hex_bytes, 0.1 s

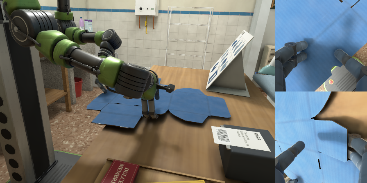R 68 306 640, 28 83 49, -24 55 -80, 60, tips 0 -39 146, 12 38 147, -12 38 146. L -106 318 835, 33 84 -43, -88 10 -47, 49, tips 0 34 146, 12 -33 147, -12 -33 147. Base. Camera 1206, 1 37 93, 100 -3 0

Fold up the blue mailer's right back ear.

80080080080080080086C80080080080080080080080080085671C8488008008009A48008008008008008008007FB7F3800800800
